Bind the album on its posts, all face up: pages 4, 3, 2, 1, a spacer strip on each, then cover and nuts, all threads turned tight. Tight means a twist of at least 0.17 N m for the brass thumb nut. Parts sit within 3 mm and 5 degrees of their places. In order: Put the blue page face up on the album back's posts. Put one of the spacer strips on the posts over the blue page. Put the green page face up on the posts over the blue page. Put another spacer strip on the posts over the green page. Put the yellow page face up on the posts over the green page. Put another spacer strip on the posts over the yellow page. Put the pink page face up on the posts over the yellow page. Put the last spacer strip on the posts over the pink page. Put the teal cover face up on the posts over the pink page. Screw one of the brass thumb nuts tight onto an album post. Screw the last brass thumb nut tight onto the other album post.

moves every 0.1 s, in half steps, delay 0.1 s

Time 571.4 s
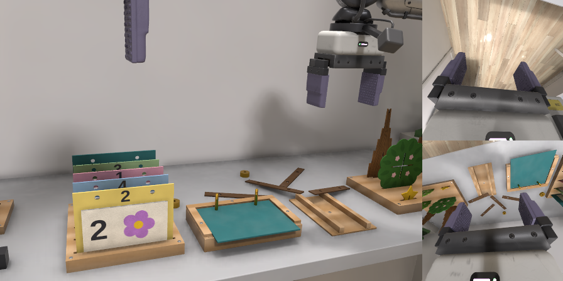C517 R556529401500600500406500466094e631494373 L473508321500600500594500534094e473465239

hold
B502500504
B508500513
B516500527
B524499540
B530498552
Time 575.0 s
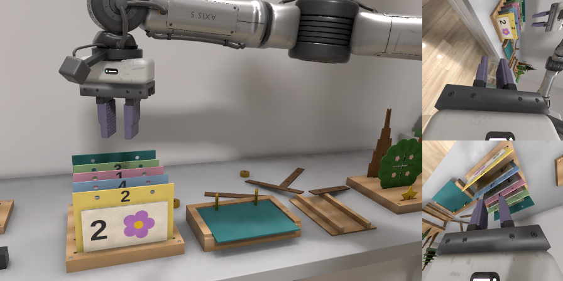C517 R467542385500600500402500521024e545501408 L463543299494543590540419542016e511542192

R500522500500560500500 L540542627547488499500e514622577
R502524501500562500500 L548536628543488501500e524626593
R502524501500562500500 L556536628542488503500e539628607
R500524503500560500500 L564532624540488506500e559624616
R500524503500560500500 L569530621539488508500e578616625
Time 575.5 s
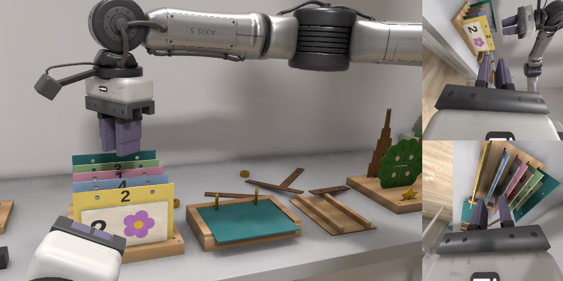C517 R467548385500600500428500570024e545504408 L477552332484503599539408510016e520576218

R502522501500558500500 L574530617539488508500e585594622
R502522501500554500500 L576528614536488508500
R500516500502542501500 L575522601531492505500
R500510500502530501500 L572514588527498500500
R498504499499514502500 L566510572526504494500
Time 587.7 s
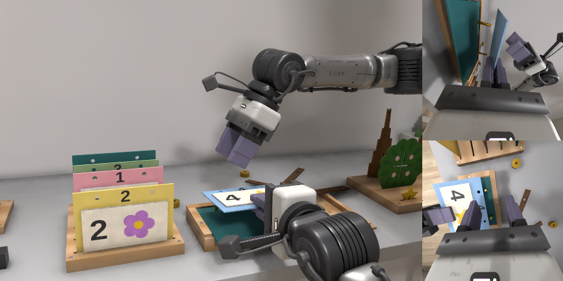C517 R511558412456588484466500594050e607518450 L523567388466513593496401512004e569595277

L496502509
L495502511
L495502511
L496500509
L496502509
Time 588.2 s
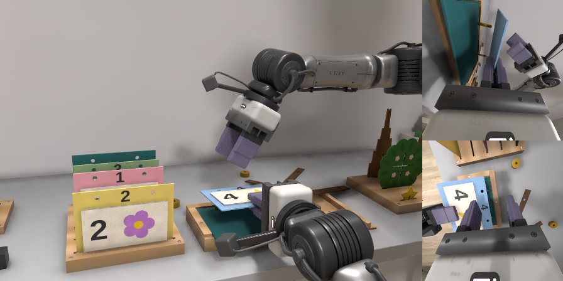C517 R511558412456588484466500594050e607518450 L522568390466513593496401512004e568595279

L498506506
L499510504
L500512500
L500512500
L500512500
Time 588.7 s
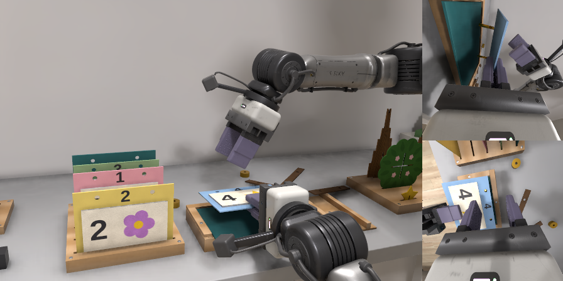C517 R511558412456588484466500594050e607518450 L521570392466513593496401512004e568595279

L500510500
L500510500
L500512500
L500512500
L500512500
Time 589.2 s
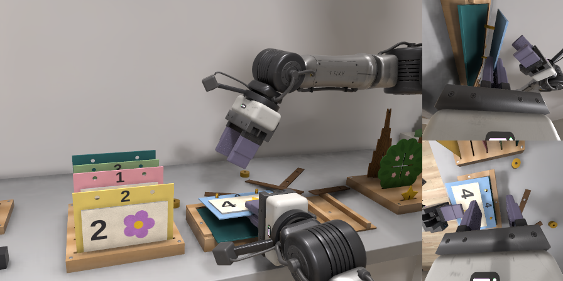C517 R511558412456588484466500594050e607518450 L521573392466513593496401512004e568595278

L500510500
L500512500498500499500
L500510500492500497500
L500508500491500496500
hold
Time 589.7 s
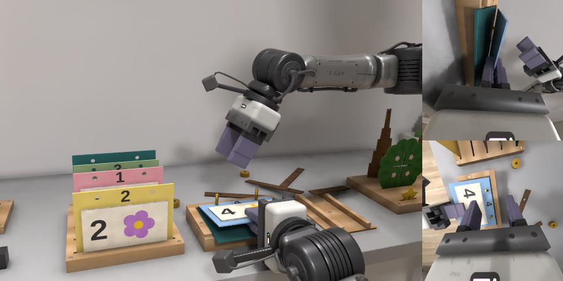C517 R511558412456588484466500594050e607518450 L521576392466517593494401516004e568595279

hold
hold
L500500500500500500510
L499500502500500500509
hold
L500500500
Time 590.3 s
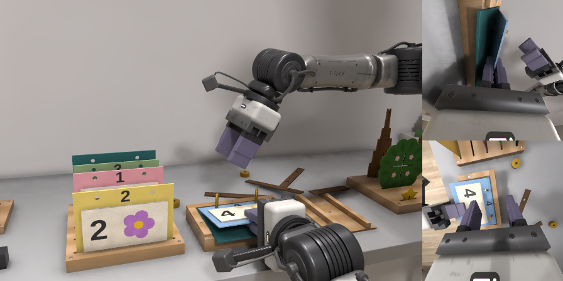C517 R511558412456588484466500594050e607518450 L521576392466518592494402517004e568595279

hold
hold
R501504506502502497500 L502498494
R499516522504510488500 L506496482
R497530542506518477500 L512496469
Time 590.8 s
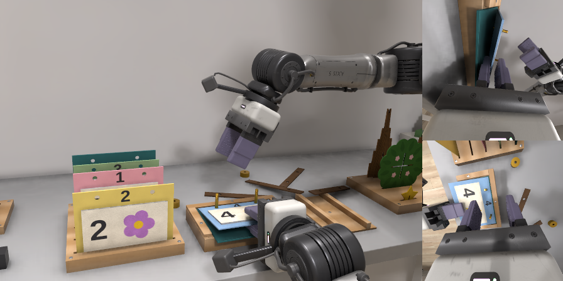C517 R511560414459590486469500595050e606518450 L522575390466518592494402517013e569595277

R497544562509528467500 L515498459
R498552575510534458500 L515492454502500501500
R499554578507536456500 L513482455508500503500
R499548570505532459500 L507476463517500507500
R500536552503524468500 L499476477526500509500
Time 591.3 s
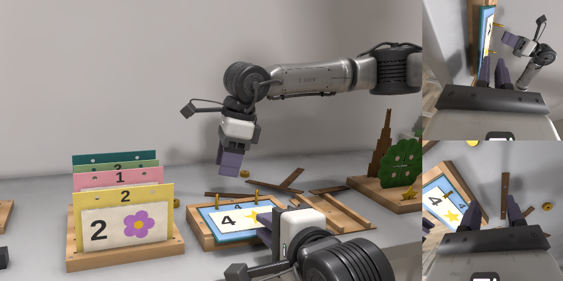C517 R510573432491600499497501600050e595518446 L525572379466512593496401511013e572596267

R499522532502514480500 L493478490531500512500
R500510514 L489480495533500512500
R501502506 L489480495533500512500
R502500501500500500500 L492482494532500513500
L493480493532500513500
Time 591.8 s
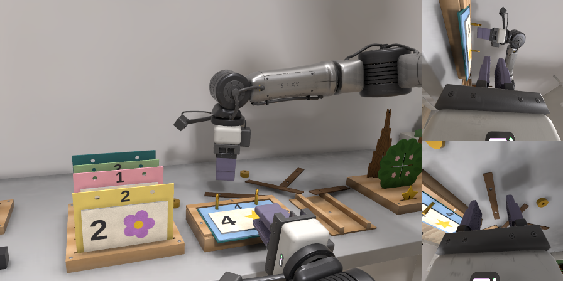C517 R511576436500600500503500600050e591519445 L523566377466481592507402482013e567597261

L490480493533500512500
L490480493533500512500
L491480491533500512500
L491482491531500512500
L493484493526500511500
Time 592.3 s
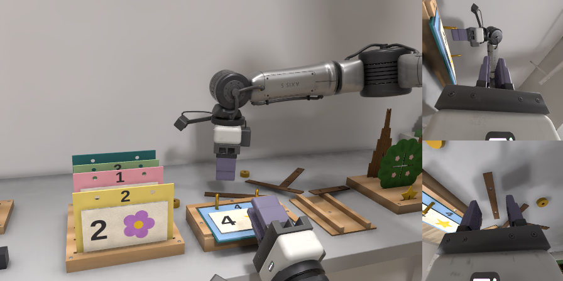C517 R511576436500600500503500600050e591519445 L520561375470451582517413454013e559597260

L495488497520500507500
hold
R500500500
L501500498
hold
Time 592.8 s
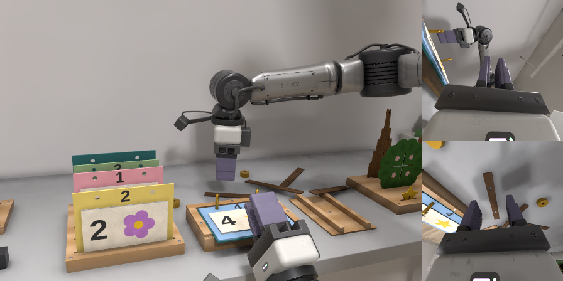C517 R511576436500600500503500600050e591519445 L520560374472443577519418446013e557597261

hold
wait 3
R512520497500502500486
R523540495500504500500
R522546496
R513540499 L500500500
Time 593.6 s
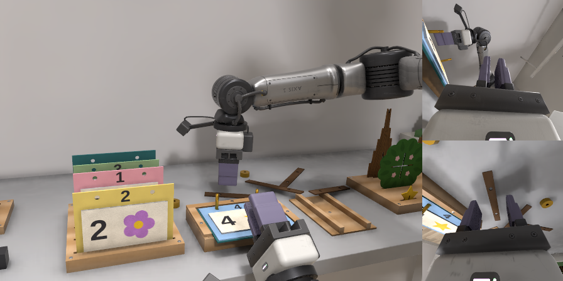C517 R514581436500600500505500600048e594522445 L520560374472443577519418446013e558597261

R503536500
R500530500
R501518498
hold
hold
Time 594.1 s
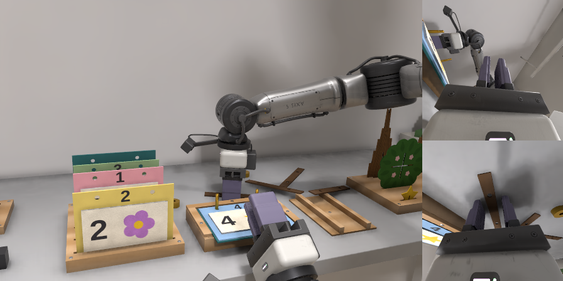C517 R514588436500600500505500600036e594525445 L520560374472443577519418446013e557597261

R500502500500500500475
hold
hold
hold
hold
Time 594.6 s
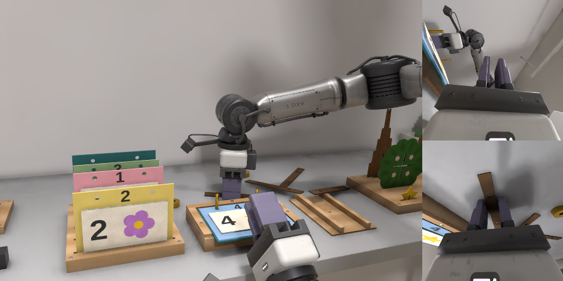C517 R514588436500600500505500600018e594525445 L520560374472443577519418446013e557597261

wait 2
R500500500500500500493
R501492498
R501474498
R500452490500498500500
R499432477500494500500e501464508
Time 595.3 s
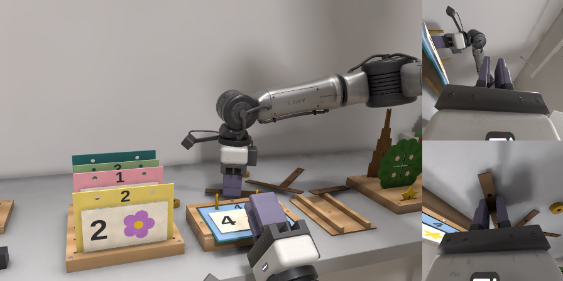C517 R514583435500600500505500600017e594522445 L520560374472443577519418446013e557597261

R499424460500488500500e495460507
R499424443500482500500
R500442421500478500500
R500472404498474499500
R499496396498470499500
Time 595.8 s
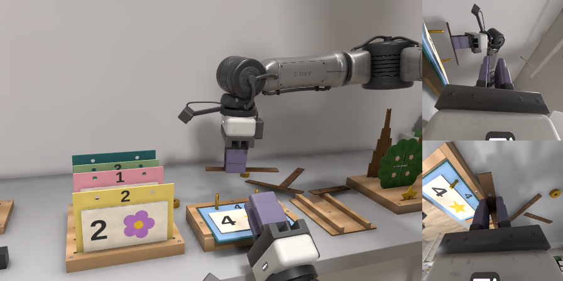C517 R514567417500600500488500599017e591515445 L520560374472443577519418446013e557597261

R500510394500470500500
R500516411500474500500
R499520436498482499500
R500514463498490499500
R500508486500496500500
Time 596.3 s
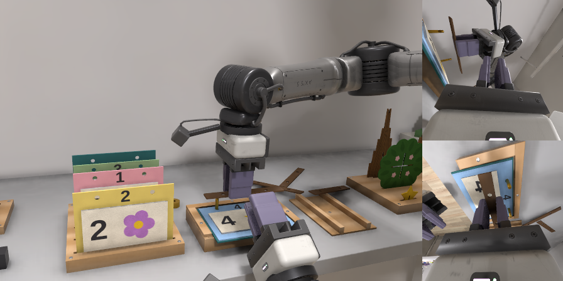C517 R514570397500600500468500595017e582518441 L520560374472443577519418446013e557597261

hold
hold
hold
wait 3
R497500515
R492500531
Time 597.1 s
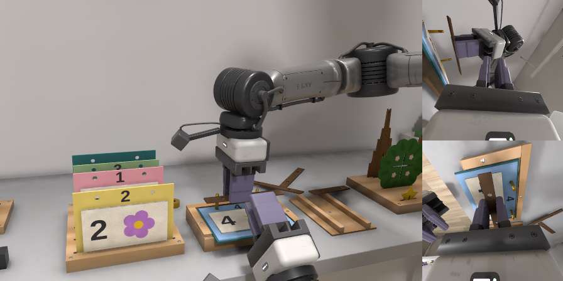C517 R514571397500600500467500595017e583518441 L520560374472443577519418446013e557597261

R489498539
R489500539
R492502531
R496504519
R499504509
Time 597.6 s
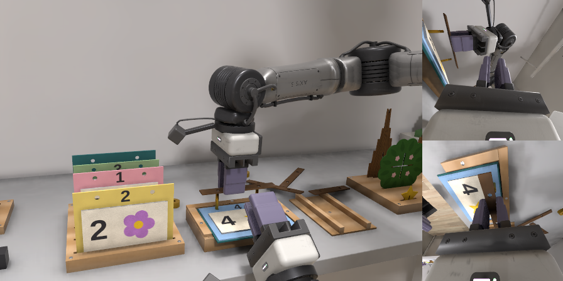C517 R512571406500600500468500595017e585518442 L520560374472443577519418446013e557597261

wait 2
R500500500
hold
R500504500
R500508500
R500512500
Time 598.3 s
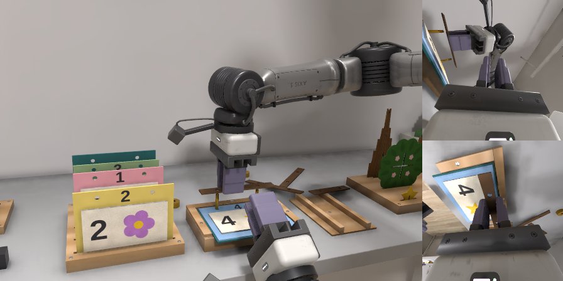C517 R512572407500600500468500595017e585518442 L520560374472443577519418446013e557597261

R498512499
R498510499
R500510500
R500510500
R500512500
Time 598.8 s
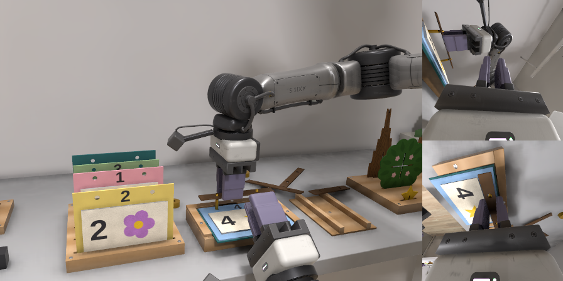C517 R511575407500600500468500595017e585520442 L520560374472443577519418446013e557597261

R500512500
R500500500
hold
hold
hold
hold
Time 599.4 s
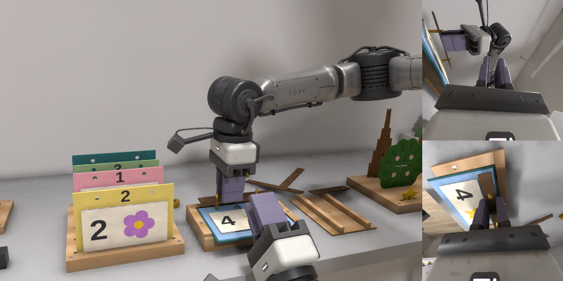C517 R511575407500600500468500595017e584520442 L520560374472443577519418446013e557597261

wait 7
R503500500
hold
R502500501
hold
R499500502
hold
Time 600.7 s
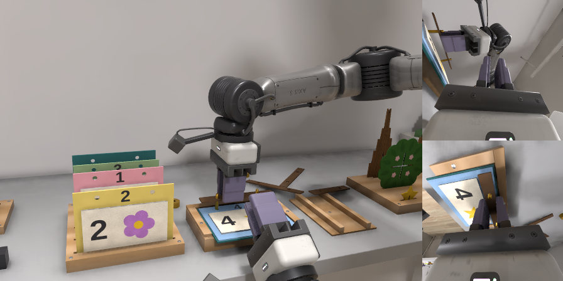C517 R512575407500600500468500595017e585520442 L520560374472443577519418446013e557597261

hold
R498502499
R498506499
R500508500
R502508501
R502510501
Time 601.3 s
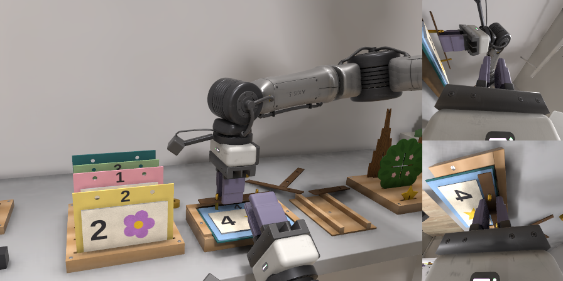C517 R511576407500600500468500595017e585521442 L520560374472443577519418446013e557597261

R500512500
R498510499
R500510500
hold
hold
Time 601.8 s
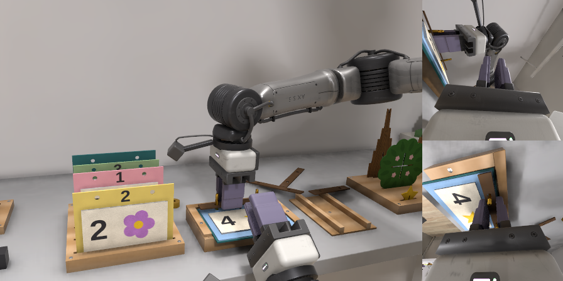C517 R512579407500600500468500595017e585522441 L520560374472443577519418446013e557597261

hold
R498500499500500500510
R498500499500500500507
hold
hold
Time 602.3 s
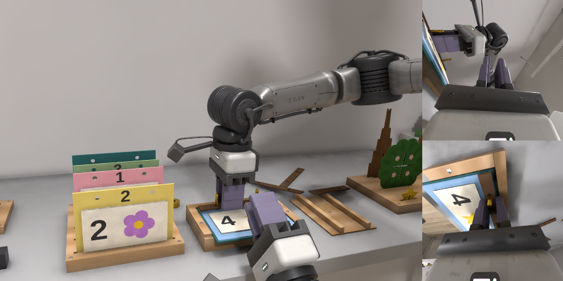C517 R511579407500600500468500595017e585522441 L520560374472443577519418446013e557597261

hold
hold
R500498500
R500478500
R500454500
R493432503
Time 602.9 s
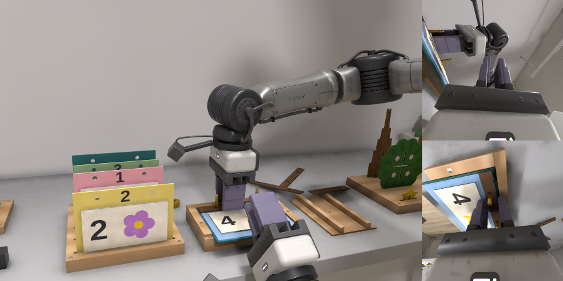C517 R511576407500600500468500595024e585520442 L520560374472443577519418446013e557597261

R482422502
R453424503
R428436505500498500500
R410446502
R404454500500498500500
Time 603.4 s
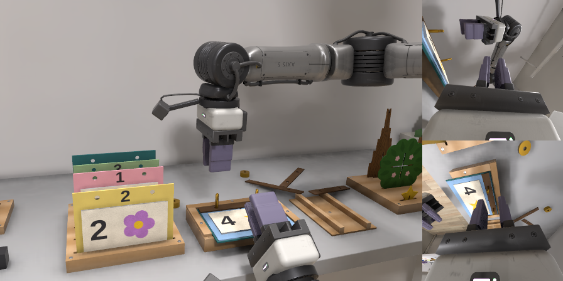C517 R500558408500600500467500594024e574511437 L520560374472443577519418446013e558597261

R400468492
R397482485
R395494482
R397502478
R415506481
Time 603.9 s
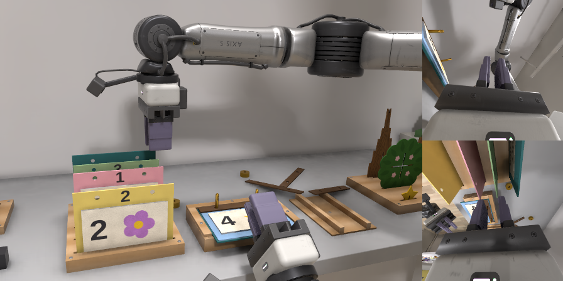C517 R473552405501600499466501594024e551507416 L520560374472443577519418446013e558597261

R436504486
R465502494
R487502498
hold
hold
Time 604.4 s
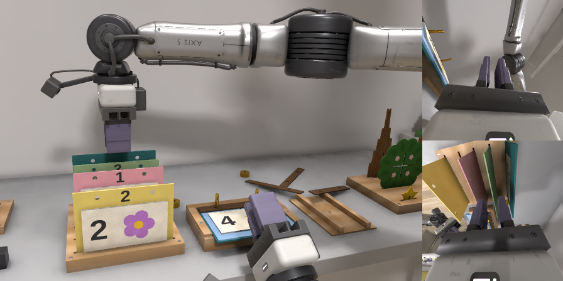C517 R462552403500600500466500594024e543506404 L520560374472443577519418446013e557597261

R499516502
R499530502
R500536500
R500534500
R500532500
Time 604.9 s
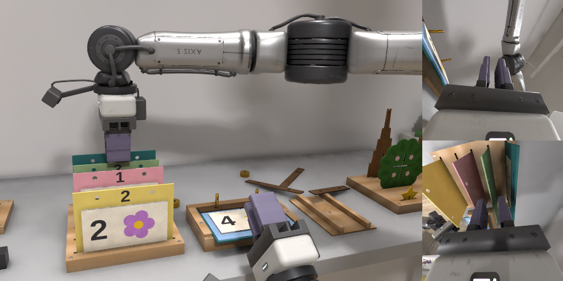C517 R462558403500600500466500594024e543510404 L520560374472443577519418446013e557597261

R500528500
hold
R500506500
R499500502
hold
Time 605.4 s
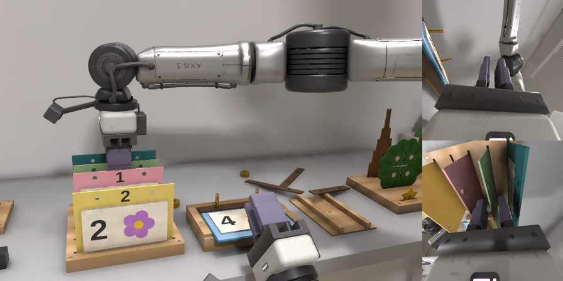C517 R462563403500600500466500594024e543512403 L520560374472443577519418446013e557597261

R500500500500498500476 L500500500500500500503
hold
hold
hold
hold
